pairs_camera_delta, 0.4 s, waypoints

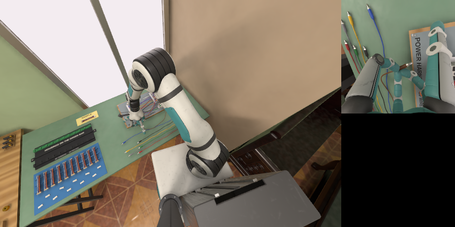R -243 83 877, -7 74 67, 52 -54 66, 2, tips 0 -9 132, 100 -32 140, 7 9 132, -4 5 132, -89 -29 145. Base. Camera 832, 0 -52 -85

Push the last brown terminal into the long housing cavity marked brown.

position x=+4 y=-26 z=+29 rotation rx=-3.9 ry=+9.9 rz=+19.3 grip=-2 thumb thumb_x=+0 thumb_y=+6 thumb_z=-4 index index_x=+0 index_y=+0 index_z=+0 middle middle_x=-4 middle_y=-5 middle_z=-4 ring ring_x=+4 ring_y=-4 ring_z=-4 little little_x=+0 little_y=+0 little_z=+0 | base forward=+0 left=+0 turn_left=+0.0
